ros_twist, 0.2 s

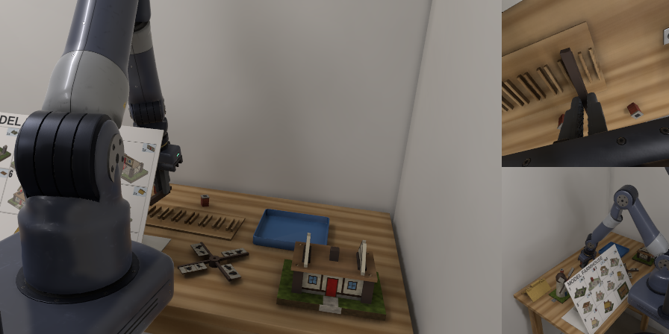R 521 128 893, 30 0 -95, -1 100 0, 9. Base. Camera -396 -392 1305, 90 29 -32, 32 -94 6

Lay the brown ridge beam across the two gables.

twist: {linear: {x: -0.003, y: -0.226, z: 0.039}, angular: {x: 0.01, y: 0.00, z: -0.66}}
gripper: {position: 0.000}
cmd_vel: {linear: {x: 0.000, y: 0.000}, angular: {z: 0.00}}
